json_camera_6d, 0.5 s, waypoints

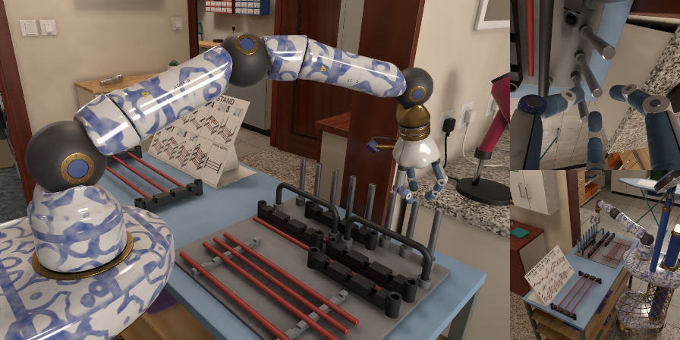R 362 51 872, 25 83 50, 85 -43 29, 33, tips 0 -23 146, 24 15 148, -19 11 146. Base. Camera 1366, 2 -92 -40
{"arm": {"position": [0.362, 0.051, 0.872], "rotation": [-0.462, -0.353, 0.814, 0.851, -0.435, 0.295], "gripper": 0.033, "thumb": [0.000, -0.023, 0.146], "index": [0.024, 0.015, 0.148], "middle": [-0.019, 0.011, 0.146]}, "base": [0.000, 0.000, 0.000]}

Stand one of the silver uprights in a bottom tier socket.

{"arm": {"position": [0.358, 0.049, 0.875], "rotation": [-0.461, -0.360, 0.811, 0.854, -0.428, 0.295], "gripper": 0.030, "thumb": [0.000, -0.023, 0.147], "index": [0.021, 0.012, 0.147], "middle": [-0.020, 0.011, 0.147]}, "base": [0.000, 0.000, 0.000]}
